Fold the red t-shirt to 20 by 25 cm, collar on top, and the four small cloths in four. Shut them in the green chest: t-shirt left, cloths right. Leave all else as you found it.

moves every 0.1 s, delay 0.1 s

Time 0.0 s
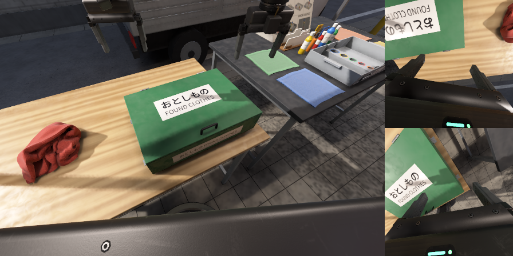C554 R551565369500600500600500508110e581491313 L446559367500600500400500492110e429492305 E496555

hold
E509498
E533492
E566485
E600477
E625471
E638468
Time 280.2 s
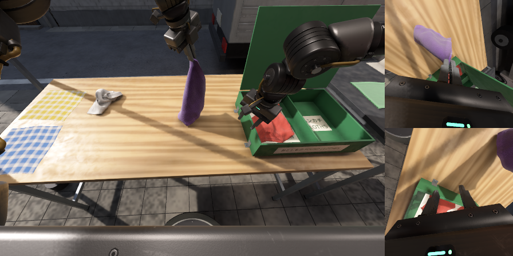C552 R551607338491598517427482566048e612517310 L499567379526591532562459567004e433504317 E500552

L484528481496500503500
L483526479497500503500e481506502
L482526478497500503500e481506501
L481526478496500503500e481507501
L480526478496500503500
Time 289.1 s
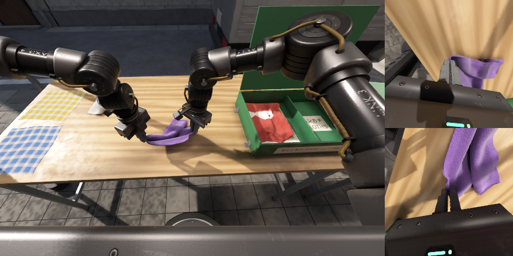C552 R501625343491600496425496566007e561535329 L451621330511599499548496588003e390530316 E500552

R511465511501514507500 L509470522503490493500
R511466512501514507500 L509470523503490493500
R510466513501515508500e528484493 L508469524503490493500
R510467514501515508500 L507470525502491492500
R510468516501514507500 L508470526503491492500e498489494
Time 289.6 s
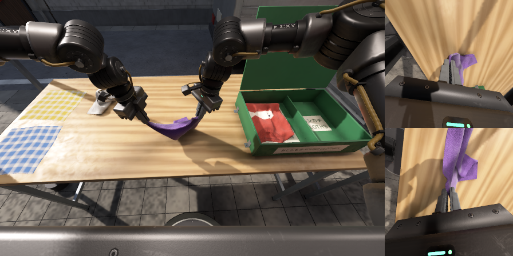C552 R506608349478598501446487583007e576527327 L455606342522597506530487594003e386525312 E500552

R510469517500514507500 L509471527503491493500
R509470518500514508500 L509471528503491493500
R509472520502513508500 L508473528503491493500
R509473522503512507500 L507475529504492494500
R508475524504510506500 L507476529505493494500
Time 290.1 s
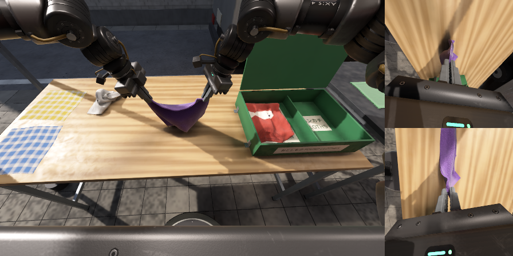C552 R511592358467594510469479593007e588522323 L459592356533593515513479597003e385520310 E500552

R508477526504509506500 L507477530506494495500
R508478531505509506500 L507478531506494495500
R507479533505509506500 L507479532505494495500
R506481532504508506500 L506481530505495496500e509495503
R505484528504507505500 L505485526505496496500e508495502
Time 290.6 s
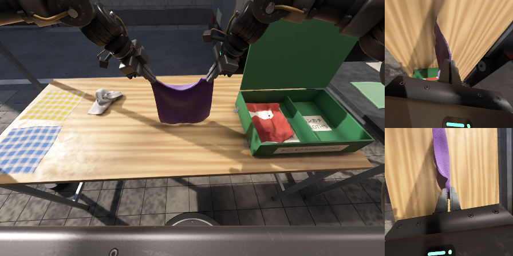C552 R515581373459589522487470595007e593520321 L462580371539588527501471596003e388518311 E500552

R504488522503505504500 L504488520504496497500
R503492516503504503500 L502491514503497498500
R502496509 L501495507
hold
L500500500
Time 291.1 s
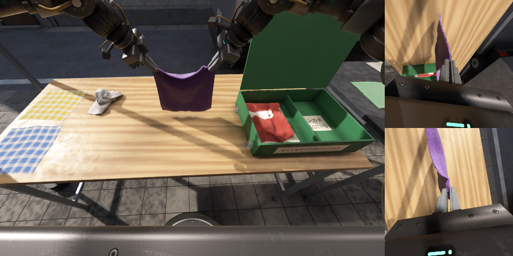C552 R517576382456585529496466594007e593520321 L464576379540585533496466594003e392516312 E500552

hold
hold
hold
hold
hold
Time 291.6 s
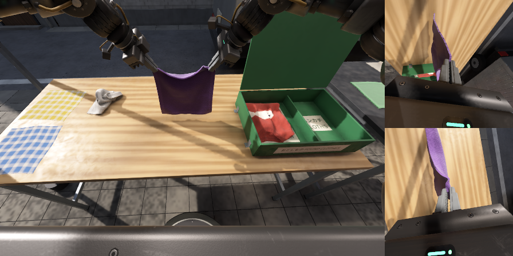C552 R517576382457585529496466594007e593520321 L464576379540585533496466594003e392516312 E500552

hold
hold
hold
hold
hold
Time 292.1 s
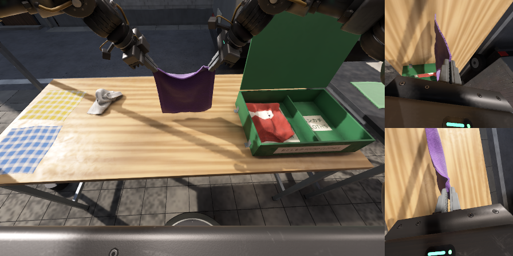C552 R517576382457585529496466594007e593520321 L464576379540585533496466594003e392516312 E500552

hold
hold
hold
hold
hold
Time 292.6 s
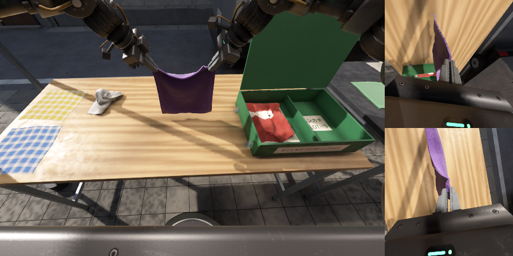C552 R517576382457585529496466594007e593520321 L464576379540585533496466594003e392516312 E500552

hold
hold
hold
hold
hold
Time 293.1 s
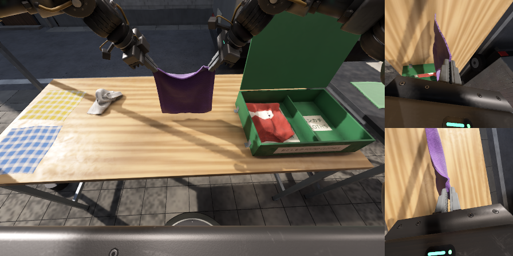C552 R517576382457585529496466594007e593520321 L464576379540585533496466594003e392516312 E500552

hold
hold
hold
hold
hold
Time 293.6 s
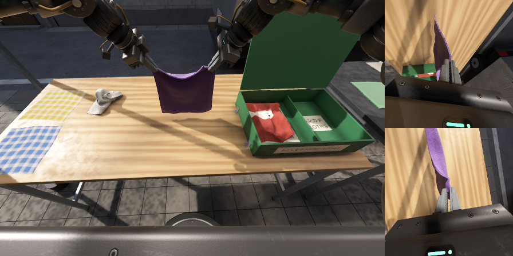C552 R517576382457585529496466594007e593520321 L464576379540585533496466594003e392516312 E500552

hold
hold
hold
hold
hold
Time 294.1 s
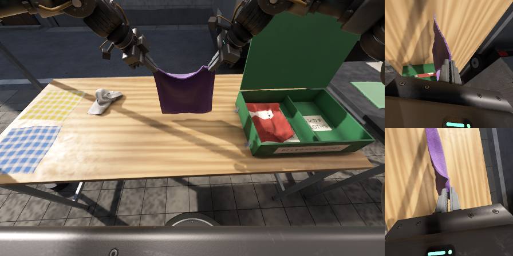C552 R517576382457585529496466594007e593520321 L464576379540585533496466594003e392516312 E500552

hold
hold
hold
hold
hold
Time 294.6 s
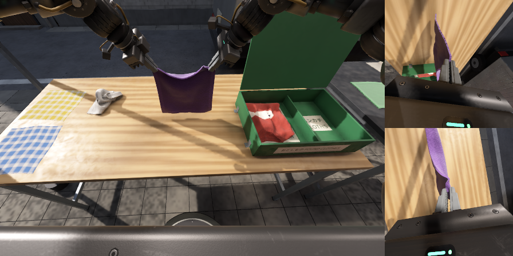C552 R517576382457585529496466594007e593520321 L464576379540585533496466594003e392516312 E500552

R500501499
R501505498 L500503499
R503511497e505503500 L499506497
R505517495 L498510495
R506522493 L498513493500499499500
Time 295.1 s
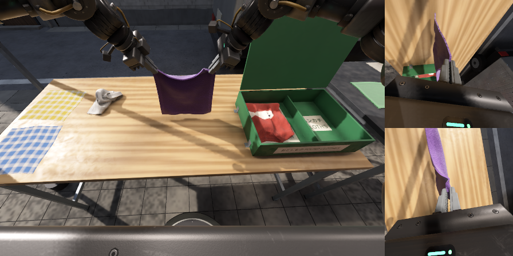C552 R517579381457585529496466594007e594521321 L463577378541585533496466594003e391517312 E500552

R505525490499500500500 L499516490499499499500
R504524488 L499517487
R502522484498500500500 L500518483498500500500
R502520481497500500500 L500519480497500500500
R502519479496500500500 L501519477496500500500
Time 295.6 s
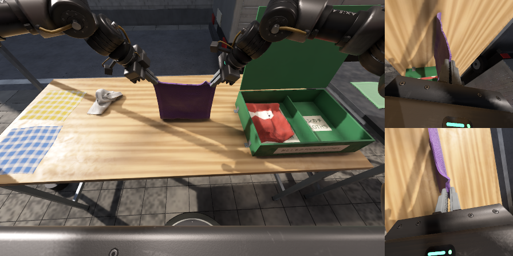C552 R519591375456586527496468595007e599528321 L463586372541586531495468595003e387522312 E500552

R502519477497500500500 L500521475496500500500
R502518476497500500500 L500520474497500500500
R501517475496500499500 L501521473497500500500
R501517475496500499500e506505498 L501520473496500500500e493507498
R501519475496500500500 L501521473496500500500e494507498
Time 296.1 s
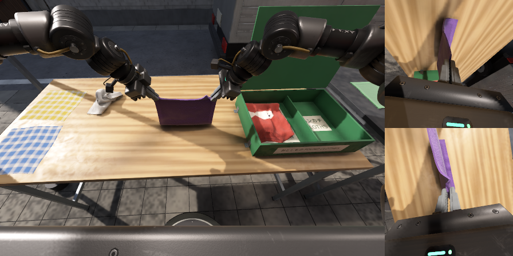C552 R520600363457587522495474596007e604534320 L464597359541587526495473596003e382528311 E500552

R502519476496500500500 L501521474496500500500e496508499
R502519477496500500500 L501520476495500500500
R501519478495500499500 L501520477495500500500
R501520478495500499500 L500520476495500500500
R501519477495500500500 L500521476495500500500
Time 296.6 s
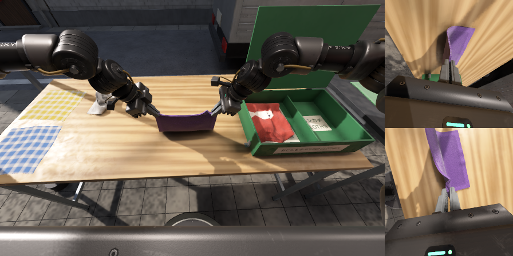C552 R520610351457589516496481598007e607538320 L464607347542589520495481598003e380532310 E500552

R502519477495500500500 L501520477495500500500
R502517479495500500500 L501519478495500500500
R501515482496500500500 L501516481496500500500
R500511487497500500500 L500512486497500500500
R500508491 L500508490498500500500
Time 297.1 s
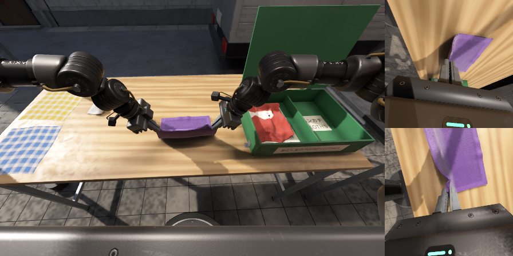C552 R521619341457590509496488599007e609544319 L465616336542590513495488599003e378538311 E500552

R501504495499500499500 L500504494
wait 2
R500500500
hold
R500500502 L499500502
R500500505500501500500 L499500506499499501500
